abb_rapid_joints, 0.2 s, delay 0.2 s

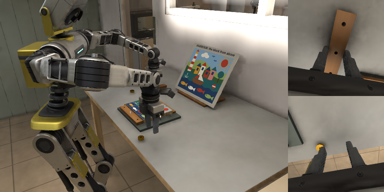R joints 101 41 -117 107 -88 69 30, 419 -171 86, 0 0 -100, 56 -83 0, 45. L joints 69 70 -87 100 80 -75 64, 412 374 36, 1 0 -100, 56 -83 0, 34. Torso joints 430. Base. Camera 468 -977 601, -8 90 -42, 100 7 -5
T_ROB_R: MoveAbsJ [100.8,40.9,-117.0,107.5,-88.0,68.7,30.2], vmax, fine, tool0;
T_ROB_R: g_MoveTo 45.4;
T_ROB_L: MoveAbsJ [69.1,70.4,-86.8,99.6,79.7,-74.7,64.1], vmax, fine, tool0;
T_ROB_L: g_MoveTo 33.5;
Set_torso [430.1];
Set_base [0.0,0.0,0.0];

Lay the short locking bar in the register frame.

T_ROB_L: MoveAbsJ [72.5,63.0,-83.7,106.2,79.5,-83.2,77.1], vmax, fine, tool0;
T_ROB_L: g_MoveTo 23.6;
Set_base [-0.2,0.1,0.0];
